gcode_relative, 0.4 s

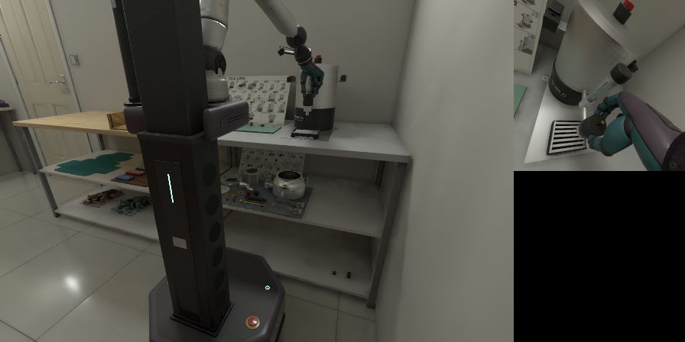R 491 -230 968, 0 0 -100, 88 -47 0, 37, tips 15 21 124, 24 73 125, 6 73 125, -10 41 65, -21 39 59. Base. Camera -598 -419 1044, 86 35 -37, 37 -93 -2

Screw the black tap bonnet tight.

G91 G1 X-0.4 Y0.7 Z-1.0 A0.3 B0.4 C-24.9 S20.6
M100 (thumb) 0.0 1.9 -0.3
M100 (index) -0.4 -0.4 -0.1
M100 (middle) 0.0 -1.0 0.6
M100 (ring) 0.1 0.0 -2.7
M100 (little) 0.3 0.0 -2.8
